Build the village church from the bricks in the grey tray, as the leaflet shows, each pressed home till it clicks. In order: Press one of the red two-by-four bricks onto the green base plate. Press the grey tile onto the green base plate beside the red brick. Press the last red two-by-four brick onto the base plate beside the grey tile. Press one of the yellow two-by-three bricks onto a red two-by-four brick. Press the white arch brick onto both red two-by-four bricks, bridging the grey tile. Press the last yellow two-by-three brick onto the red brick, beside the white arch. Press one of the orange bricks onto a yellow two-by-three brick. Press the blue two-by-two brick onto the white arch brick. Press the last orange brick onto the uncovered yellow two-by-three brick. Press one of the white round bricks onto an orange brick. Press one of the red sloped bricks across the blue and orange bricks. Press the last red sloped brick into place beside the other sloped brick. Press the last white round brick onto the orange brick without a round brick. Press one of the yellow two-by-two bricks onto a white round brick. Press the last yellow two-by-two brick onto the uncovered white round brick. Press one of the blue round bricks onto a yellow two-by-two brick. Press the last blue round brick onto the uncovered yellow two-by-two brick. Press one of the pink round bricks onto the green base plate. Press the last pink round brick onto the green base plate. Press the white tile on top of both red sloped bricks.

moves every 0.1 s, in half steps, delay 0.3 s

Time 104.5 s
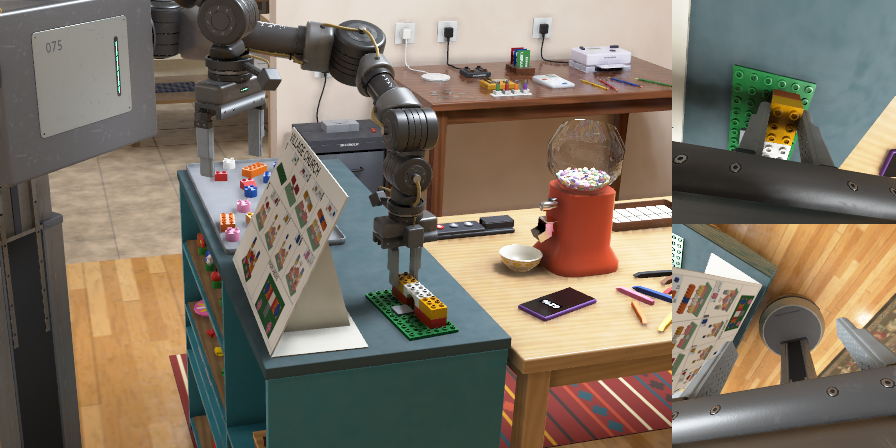C520 R464608604500600500449500414110e411506580 L535687675501600500593499537030e513590724

hold
L499494501
L499480501e501482501
L500464503
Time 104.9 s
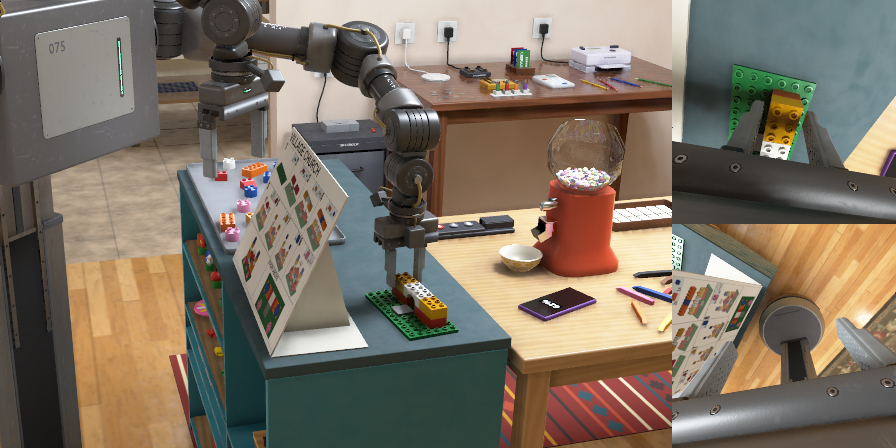C520 R465608604500600500449500414110e411506580 L536687675501600500593499537044e513589724

L497454508499502501500
L489458521
L479464542500506500500
L470474561500510500500
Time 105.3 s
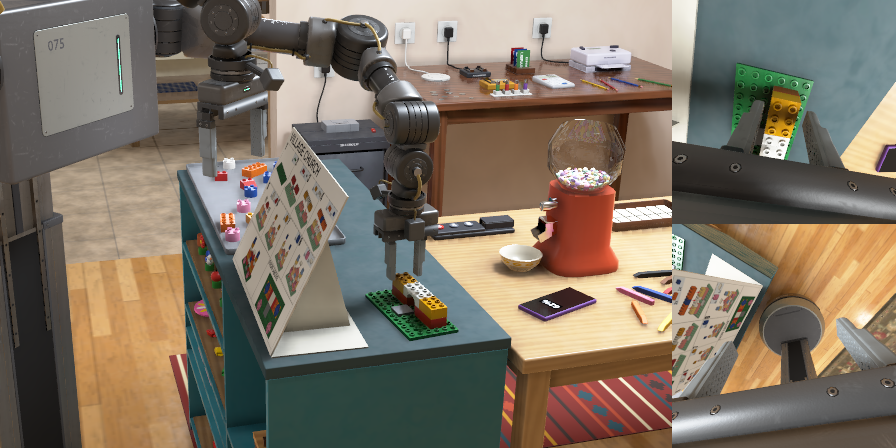C520 R465608604500600500449500414110e412505580 L535682676501600500593499537044e513585726

L459482585500514500500
L453490602501516501500
L447496613501518501500e466490609
L447500616501518501500e457490612
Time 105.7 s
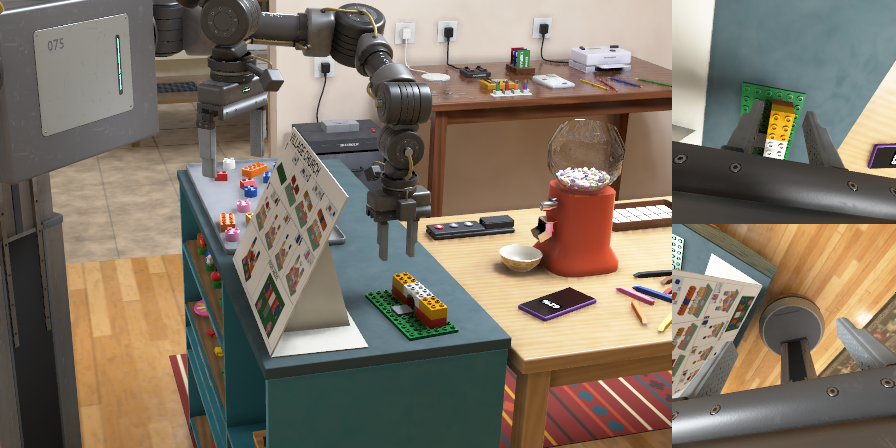C520 R464608604500600500449500414110e412505580 L530676686501600500595499532044e511582738

L446500617500518500500e449488614
L446502617500518500500
L443502617500518500500
L444502616500518503500
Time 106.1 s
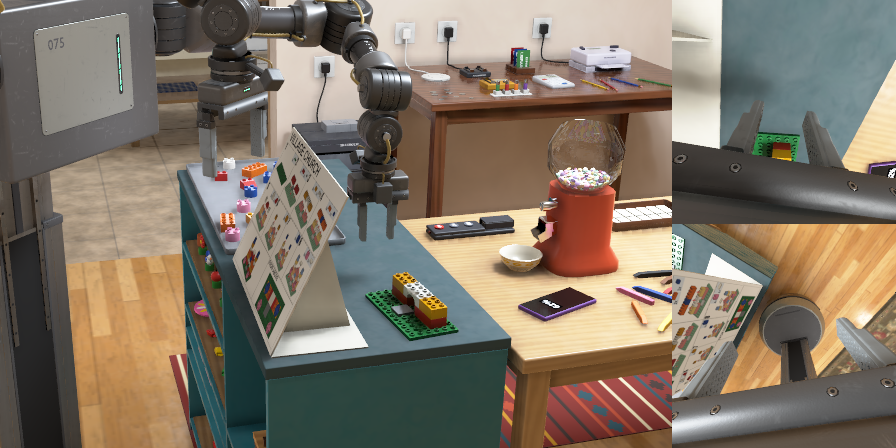C520 R464608604500600500449500414110e412505580 L521676707501600500598499521044e504580759

L444502616500518503500
L447502616500518500500
L446502617500518500500
L446500617500518500500
